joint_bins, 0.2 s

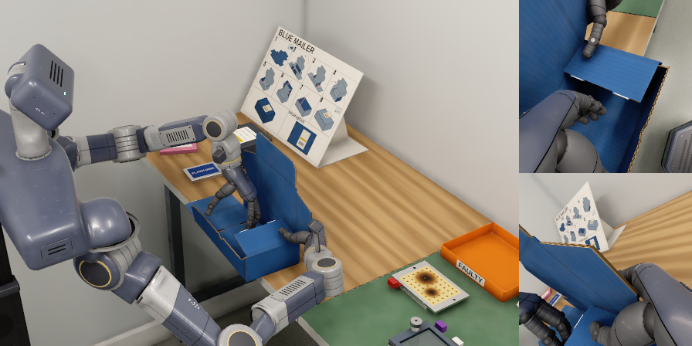R joints 49 58 -77 66 134 -55 -3, 572 -99 89, -27 93 -24, 96 28 0, 27, tips 18 32 124, 21 79 125, 4 69 125, -13 82 121, -27 70 109. L joints 18 73 -63 80 76 -96 20, 473 15 86, -45 8 -89, -68 62 39, 88, tips 15 3 124, 21 -100 125, 4 -100 125, -13 -102 122, -28 -101 104. Torso joints 517. Base. Camera -308 -1372 1221, 45 72 -53, 85 -53 0

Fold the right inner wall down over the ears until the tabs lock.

128 128 128 128 128 128 128 74 128 128 128 128 128 128 128 128 128 128 128 128 128 128 128 115 142 133 121 135 126 98 184 128 114 130 128 134 129 128 131 129 128 132 128 128 131 129 129 128 128 128
